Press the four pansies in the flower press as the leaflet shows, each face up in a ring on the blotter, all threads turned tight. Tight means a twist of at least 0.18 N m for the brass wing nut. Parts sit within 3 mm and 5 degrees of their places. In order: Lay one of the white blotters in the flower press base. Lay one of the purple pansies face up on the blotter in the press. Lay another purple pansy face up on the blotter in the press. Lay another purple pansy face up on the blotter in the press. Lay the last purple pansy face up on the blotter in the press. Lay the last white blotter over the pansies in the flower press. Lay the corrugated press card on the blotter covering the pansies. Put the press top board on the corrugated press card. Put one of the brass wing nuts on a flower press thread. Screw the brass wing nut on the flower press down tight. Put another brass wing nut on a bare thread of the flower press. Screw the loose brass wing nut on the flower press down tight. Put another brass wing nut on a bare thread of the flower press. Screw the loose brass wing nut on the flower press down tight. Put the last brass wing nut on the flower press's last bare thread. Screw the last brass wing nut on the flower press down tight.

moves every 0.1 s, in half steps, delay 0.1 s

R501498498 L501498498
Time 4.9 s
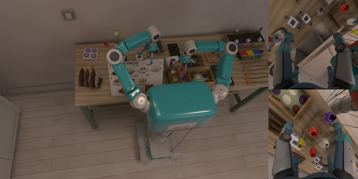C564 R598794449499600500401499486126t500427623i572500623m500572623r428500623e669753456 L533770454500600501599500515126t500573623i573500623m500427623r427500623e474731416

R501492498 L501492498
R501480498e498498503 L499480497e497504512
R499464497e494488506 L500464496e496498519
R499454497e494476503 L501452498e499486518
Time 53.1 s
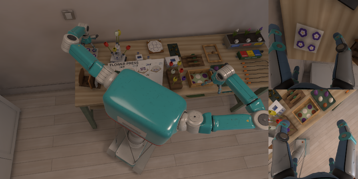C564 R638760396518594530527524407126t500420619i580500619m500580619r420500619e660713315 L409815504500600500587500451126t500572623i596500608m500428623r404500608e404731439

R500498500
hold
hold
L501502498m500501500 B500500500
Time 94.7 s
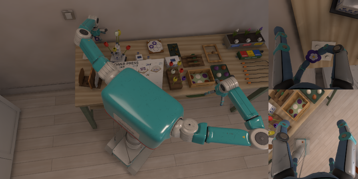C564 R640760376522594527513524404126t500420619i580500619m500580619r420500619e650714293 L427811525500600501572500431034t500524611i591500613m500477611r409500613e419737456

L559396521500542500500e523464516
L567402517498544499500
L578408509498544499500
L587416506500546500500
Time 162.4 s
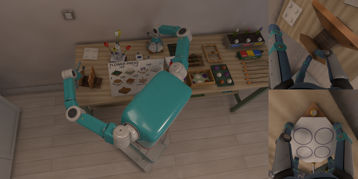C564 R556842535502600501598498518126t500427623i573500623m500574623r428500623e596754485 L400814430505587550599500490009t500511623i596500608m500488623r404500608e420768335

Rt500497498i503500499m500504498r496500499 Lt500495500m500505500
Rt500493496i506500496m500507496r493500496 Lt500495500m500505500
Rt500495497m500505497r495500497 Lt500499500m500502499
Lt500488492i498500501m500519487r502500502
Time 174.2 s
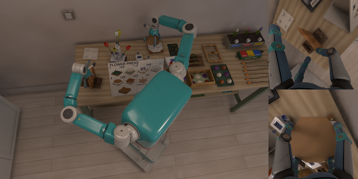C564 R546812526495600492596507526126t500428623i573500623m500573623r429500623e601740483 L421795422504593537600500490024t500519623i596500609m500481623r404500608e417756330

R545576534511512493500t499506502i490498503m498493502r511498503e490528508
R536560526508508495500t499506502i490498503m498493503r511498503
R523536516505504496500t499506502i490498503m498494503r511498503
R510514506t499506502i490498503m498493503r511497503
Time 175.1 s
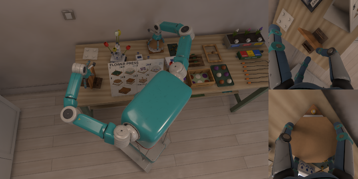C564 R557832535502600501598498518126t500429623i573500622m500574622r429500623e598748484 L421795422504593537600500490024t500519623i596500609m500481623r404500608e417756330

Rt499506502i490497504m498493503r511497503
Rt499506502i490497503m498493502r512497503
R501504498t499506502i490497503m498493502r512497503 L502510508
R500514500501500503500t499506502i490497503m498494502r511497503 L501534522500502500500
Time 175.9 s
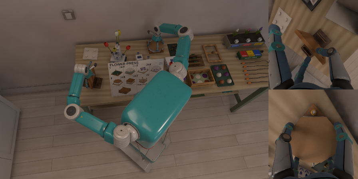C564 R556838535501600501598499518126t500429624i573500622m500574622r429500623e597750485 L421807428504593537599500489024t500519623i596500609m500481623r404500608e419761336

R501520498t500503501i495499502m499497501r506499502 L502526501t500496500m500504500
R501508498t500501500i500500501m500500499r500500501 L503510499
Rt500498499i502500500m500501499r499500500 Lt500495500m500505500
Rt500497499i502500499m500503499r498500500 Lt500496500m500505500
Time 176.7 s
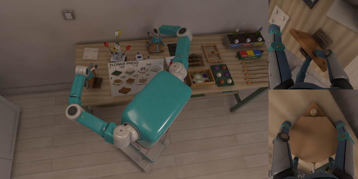C564 R556842535501600501598499518126t500422620i579500620m500579620r423500621e596753485 L421812429504593537599500489010t500511623i596500609m500488624r404500608e420765337

Lt500483488i496500503m500526481r504500503
Lt500474478i495500504m500537464r505500504
Rm500500501 Lt500472475i495500504m500538461r505500504
Lt500472477i495500504m500538462r505500504
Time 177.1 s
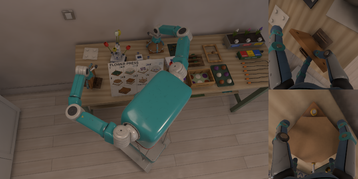C564 R556842535501600501598499518126t500420619i580500619m500580618r420500619e596753485 L421812429504593537599500489005t500509622i592500612m500490622r408500612e420765337

Li495500504r505500504
Rm500499500 Lt500473478i494500504r506500504
Li494500504r506500504
Li494500504r506500504
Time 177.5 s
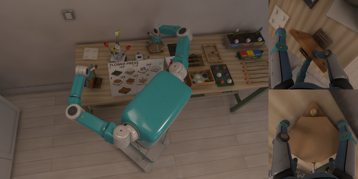C564 R556842535501600501598499518126t500420619i580500619m500580619r420500619e596753485 L421812429504593537599500489005t500509622i586500616m500490622r414500616e420765337

Li494500503r506500503
Rm500501500 Li494500503r506500503
Lr505500503
L502494497i496500502r505500502
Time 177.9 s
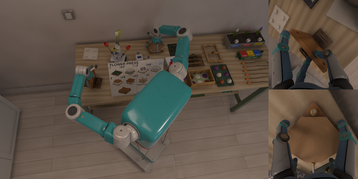C564 R556842535501600501598499518126t500420619i580500619m500580619r420500619e596753485 L421812429504593537599500489005t500509622i579500620m500490622r421500620e420765337

hold
hold
hold
R501468498t500494496i505500496m500505496r494500496 L502468501
R501436498499500502500 L503436499
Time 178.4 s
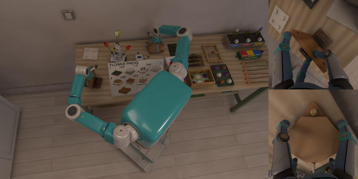C564 R556842535501600501598499518126t500420619i580500619m500581619r420500619e596753485 L421812429504593537599500489005t500509622i576500622m500490622r425500622e420765336

R494410494498498503500 L503414495500498500500
R485396486494496506500i502500499 L505406491502490497500
R473384479489490510500 L514392485507472488500
R465382472483486513500 L524382475510452480500
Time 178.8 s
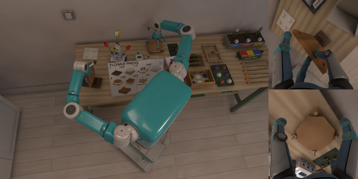C564 R554824534498600499598502519126t500414615i585500615m500585615r415500615e601745483 L422796428504592538600499492005t500509622i576500622m500490622r425500622e419756336

R463380468482484515500e502464492 L529378468512438472500
R463380468482484517500e496464495 L531378467514432469500
R463380468482484517500 L532380466514430464500
R463380468482486517500 L531380467515432463500
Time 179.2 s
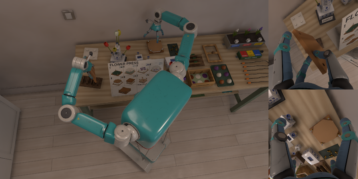C564 R545795526486598484593518531126t500414615i585500615m500585615r414500615e601736482 L428767422502587549589476539005t500509622i576500622m500490622r425500622e416743327

R462382470484486519500 L532382475514440464500
R462382470484486519500 L535388484512450468500e508454498
R461384467484486519500 L536418506508470479500e514468520
R458386465486486520500 L533452522502486492500e518472532
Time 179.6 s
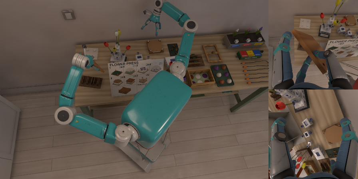C564 R537772520477593472587533537126t500414615i585500615m500585615r414500615e598732482 L434745417501582558560453565005t500509622i576500622m500490622r425500622e416735325

R446398458486486520500 L519476519e513484524
R433412448486486520500 L508492507e505496508
R418434434487486522500
R409456427487488522500 L499496497
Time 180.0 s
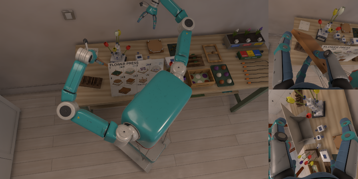C564 R525750511467585459577549541126t500414615i585500615m500585615r414500615e590728482 L439739421500581559554451568005t500509622i576500622m500490622r425500622e419731330

R406474423487488522500
R405482422488488523500e469502505
R403484421488488523500e468502502
R403484421487490525500
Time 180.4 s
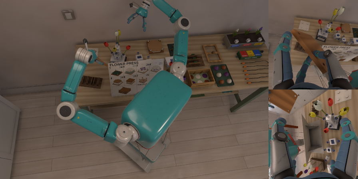C564 R504743494458575448563565543126t500414615i585500615m500585615r414500615e583728483 L439738421500581559554451568005t500509622i576500622m500490622r425500622e419731330

R405484422487490525500 L503498499501500498500
R405486422487490525500
R405484422490492524500
R408484424490492524500e439526501 L502496497
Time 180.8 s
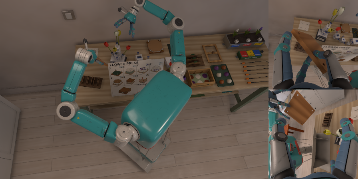C564 R479740474450559437544580540126t500414615i585500615m500585615r414500615e569732484 L439739421501581559554450568005t500509622i576500622m500490622r425500622e419731330

R425486439493494519500e443526498
R449490457494496513500e454528498
R476492478e478520498
R495496492
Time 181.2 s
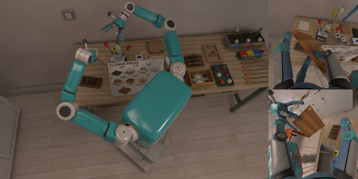C564 R465737463447550432533586538126t500414615i585500615m500585615r414500615e560736484 L439739421501581559554450568005t500509622i576500622m500490622r425500622e419731330

hold
hold
R482508475
R463518450502500501500 L501496498
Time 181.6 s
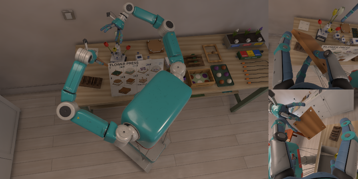C564 R464737462446550432532587538126t500414615i585500615m500585615r414500615e559737484 L439739421501581559554450568005t500509622i576500622m500490622r425500622e419731330

R446528428
R437530418
R446526428
R460518446
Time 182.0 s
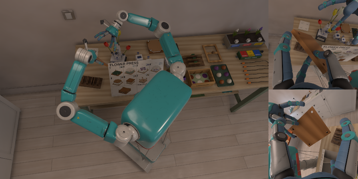C564 R451744446446550432532587538126t500414615i585500615m500585615r414500615e548740481 L439739421501581559554450568005t500509622i576500622m500490622r425500622e419731330

R482508473
R496500491 Lt500474479i499500500m500538461
hold
hold
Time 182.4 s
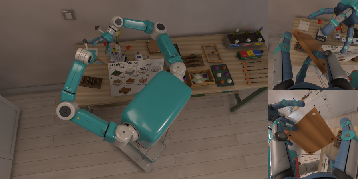C564 R447746441446550432532587538126t500414615i585500615m500585615r414500615e546740480 L439739421501581559554450568005t500509622i576500622m500490622r425500622e419731330

hold
R494508480498504499500t500501501i499500501m500499501r501500501
R485518463495508497500e490500497
R480524455491508495500e487502494
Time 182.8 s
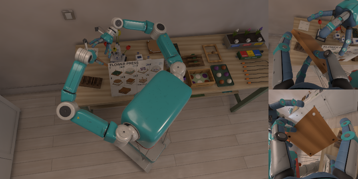C564 R445748437445549433534587536126t500415616i585500616m500585616r415500616e545740480 L439739421501581559554450568005t500509622i575500622m500490622r425500622e419731330

R479522457490508497500
R479518464
R483514474498502499500t500505503i495500503m500495503r506500503
R490506485t500513507i487500507m500488507r513500507
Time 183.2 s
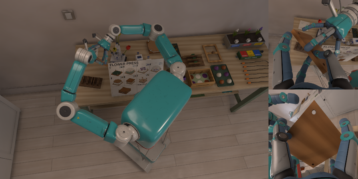C564 R441753430443547433537588531126t500415616i584500616m500584616r415500616e542742479 L439739421501581559554450568005t500509622i575500622m500490622r425500622e419731330

Rt500513507m500488507r513500507
Rt500510504i489500504m500489504r510500504
Rt500501500i495500502m500494502r505500502
Rt500510503i479500506m500478507r521500506
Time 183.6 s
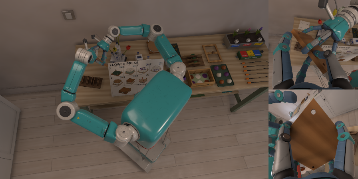C564 R440753429443547433537588530126t500425621i576500620m500577620r423500620e541742478 L439739421501581559554450568005t500509622i575500622m500491622r425500622e419731330

Rt500521505i463500507m500462507r537500507
Rt500525505i457500506m500457506r543500506
hold
Rr541500506
hold
Ri459500506m500459506
hold
Lt500479485m500532473
Lt500492496m500513493
Lt500501500m500499500
Lt500502500m500498500
R502496497 Lt500503499m500497499
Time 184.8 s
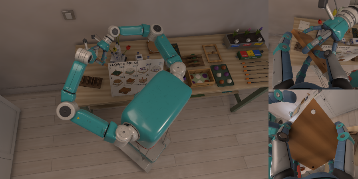C564 R440753429443548433537588530126t500426621i574500621m500575621r426500621e541742478 L439738421501581559554450568009t500511623i575500622m500489623r425500622e419731330

Lt500503499m500497499
Lt500506500i509500495m500494500r491500495
Lt500505501i512500494m500494501r485500492
Rt500525506i459499506r541499506 Li515500491m500496501r486500492
Lr491500494
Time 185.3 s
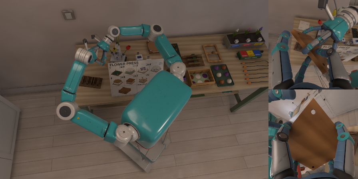C564 R440753429443547433537588530126t500426621i574500621m500575621r426500621e541742478 L439738421501581559554450568020t500517622i582500618m500483622r418500618e419731330

L502494497i508500494r492500494
L501476482t500501500i506500496
L500456465499500502500i504500497
L492454444498500503500i503500498r497500498
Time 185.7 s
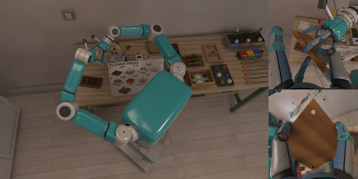C564 R440753429443547433537588530126t500426621i574500621m500575621r426500621e541742478 L439737419501581559554450568023t500518623i593500611m500482623r406500611e419731329

R506496501i460499506r541499506 L481466423494500506500
R525492520502500497500 L467494408487500511500i502500498
R550488542504502493500i460499506r540499506 L458518400479500515500
R571482561504504489500t500526506i460499506r540499506 L454528398475500518500
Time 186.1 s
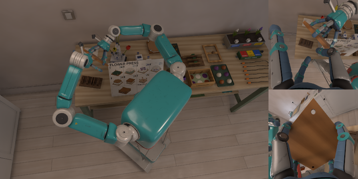C564 R443753432444549433539587531126t500426621i574500621m500575621r426500621e546741480 L432732401495585553557459571024t500519623i595500610m500482623r403500608e416727314

R583480571508504484500i460499506r540499506 L454528398475502518500i502500498
R588478574509504482500i460499506r541499506 L452528397475502518500
R587478573510506483500i460498506r541498506e574468512 L452530397475500518500e503492413
R592482569510506483500i460498506r541498506e575470508 L454530398476500516500e509490412
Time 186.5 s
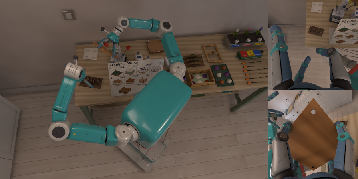C564 R461750448448559438550580534126t500426621i574500621m500575621r426500621e562735484 L422739378484592537562480576024t500519623i594500610m500482623r404500608e415727296

R597484563509506482500i460498506r540498506e575476503 L458526403477502514500e511498423
R601488556509506482500i460498506r540498506e577478500 L466522421480502509500
R603488550510506483500i460498506r540498506 L475514445487500506500
R606492545510506483500i460498506r541498506 L487506471
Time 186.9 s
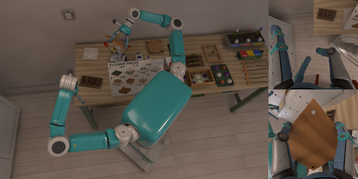C564 R482747462453569445562570536126t500426621i574500621m500575621r425500621e579730484 L413745359476594523563498577024t500519623i594500610m500482623r404500608e417728282

R608494542510506483500i460498506m499460506r540498506
R602494552510508483500i460498506r540498506 L503496499499500502500
R591496566510508483500i460498506r540498506
R576496583510508483500i460498506r540498506
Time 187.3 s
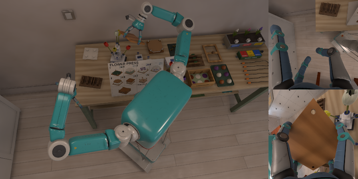C564 R503747472459578453571560537126t500426621i574500621m500575621r425500621e592729482 L412746357474594521563500577024t500519623i594500610m500482623r404500608e417728281

R563498594510508483500i460498506r540498506
R552508599509508485500i460498506r540498506
R549522597509508485500i460498506r540498506 L501498498
R548544587512508484500i460498506r540498506
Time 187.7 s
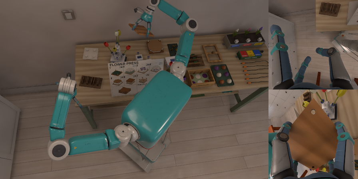C564 R519749495467586462581547536126t500426621i574500621m500575621r426500621e595729482 L411746357474594521563500577024t500519623i594500610m500482623r404500608e417728282

R547564573512508484500i460498506m499460506r540498506e510508499
R546582556511508486500i460497506m499460506r540497506
R544592543513510487500i460497506m499460506r540497506
R543596537513510487500i460497506m499460506r540497506
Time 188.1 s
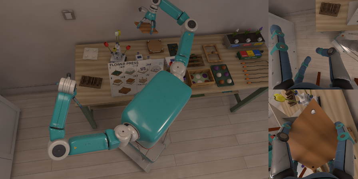C564 R528762509474592470587536534126t500426621i574500621m500575621r426500621e597731481 L411746357474594521563500577024t500519623i594500610m500482623r404500608e417728282

R542596535513508487500i460497506m499460506r540497506
R542596535513510487500i460497506m499460506r540497506
R542596535513510487500i460497506m499460506r540497506
R542598535513510487500i460497506m499460506r540497506
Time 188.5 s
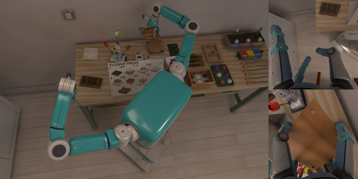C564 R539787518483597482593522530126t500426621i574500621m500575621r426500621e603736481 L411746357474594521563500577024t500519623i594500610m500482623r404500608e417728282

R542598535513510487500i460497506m499460506r540497506
R540596534513510487500i460497506m499460506r540497506
R540596534514510488500i460497506m499460506r540497506e494518506
R542598535514510488500t500527506i460497506m499460506r540497506e491524507
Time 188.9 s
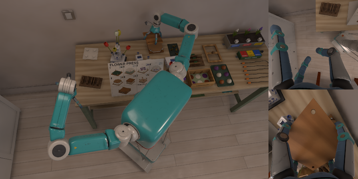C564 R547807526491599490596511525126t500426621i574500621m500575621r426500621e603741482 L411746357474594521563500577024t500519623i594500610m500482623r404500608e417728282

R542592535513508489500i460497506m499460506r540497506e490534508
R535578528510506492500i460497506m499460506r540497506e489530507
R527556521508504495500i461497506m499460506r540497506
R514528511i461497506m499460506r540497506
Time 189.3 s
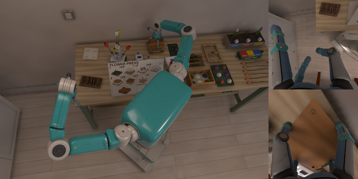C564 R556829534499600500598501519126t500426621i574500621m500575621r426500621e601748484 L412746357474594521563500577024t500519623i594500610m500482623r404500608e417728281

Ri461496506m499460506r540497506
Ri461496506m499460506r540496506
Ri461496506m499460506r540496506
R501496498i461496506m499460506r540496506
Ri461496506m499460506r540496506
Ri461496506m499460506r540496506
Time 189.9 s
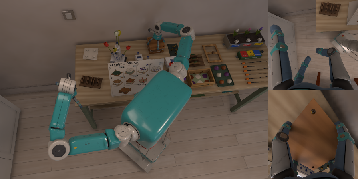C564 R557832535500600501598500519126t500426621i574500621m500575621r426500621e600749484 L411746357474594521563500578024t500519623i594500610m500482623r404500608e417728281

R501496498500502500500i461496506m499460506r540496506
Ri461496506m499460506r540496506
Ri461496506m499460506r540496506
Ri461496506m499460506r540496506
R500500500502500501500i461496506m499460506r540496506
R499504502502498504500i461496506m499460506r540496506
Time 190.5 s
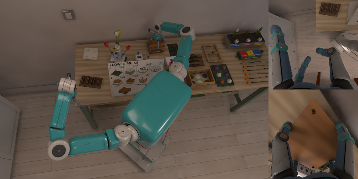C564 R557832535500600502598500518126t500426621i574500621m500575621r426500621e600749484 L411746357474594521563500577024t500519623i594500610m500482623r404500608e417728281

R499504502i461496506m499460506r540496506
R500502500i461496506m499461506r540496506
R501504498i461496506m499461506r540496506
R503506499i461496506m499461506r540496506
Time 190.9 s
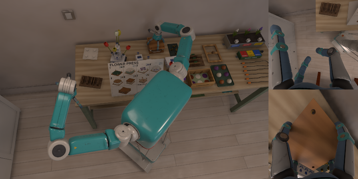C564 R557833535498600502598501519126t500426621i574500621m500575621r426500621e600749484 L411746357474594521563500577024t500519623i594500610m500482623r404500608e417728281

R503508499i461496506m499461506r541496506
R501508498i461496506m499461506r541496506
Ri461496506m499461506r541496506
Ri461496506m499461506r540496506
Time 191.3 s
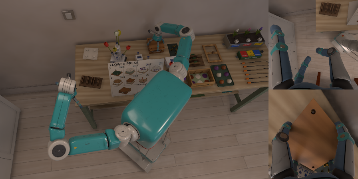C564 R557836535498600502598501519126t500426621i574500621m500575621r426500621e600750484 L411746357474594521563500577024t500519623i594500610m500482623r404500608e417728281

Ri461495506m499461506r541496506
Ri461495506m499461506r541495506
Ri461495506m499461506r541495506
Ri461495506m499461506r541495506
Ri461495506m499461506r541495506
Ri461495506m499461506r541495506
R500498500i461495506m499461506r541495506
R500506500i461495506m499461506r541495506
R501512498i461495506m499461506r541495506
R501516498i461495506m499461506r541495506
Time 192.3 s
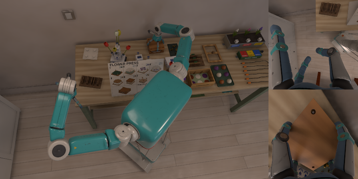C564 R557837535498600502598501519126t500426621i574500621m500575621r426500621e599752484 L411746357474594521563500577024t500519623i594500610m500482623r404500608e417728281

R501516498t500521505i471497506m499471506r530497506
Rt500507503i490499504m500490504r510499504
Rt500499500i501500500m500501500r499500500
Rt500498500i502500500m500502500r498500500
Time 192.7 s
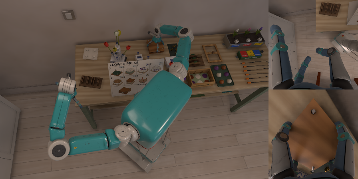C564 R557840535498600502598501519126t500425621i575500621m500576621r424500621e599753484 L411746357474594521563500577024t500519623i594500610m500482623r404500608e417728281

Rt500498500i502500500m500502500r498500500
Rt500497499i503500499m500503499r497500499
R503498499t500492494i508500495m500507495r492500495
Rt500494496i506500496m500505496r494500496
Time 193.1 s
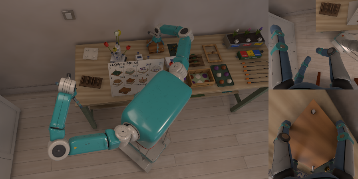C564 R557840535498600502598501519126t500421620i579500620m500580620r421500620e599753484 L411746357474594521563500577024t500519623i594500610m500482623r404500608e417728281

Ri503500497r497500497
Rm500501500
Rt500501500r501500500
hold
Rm500499500
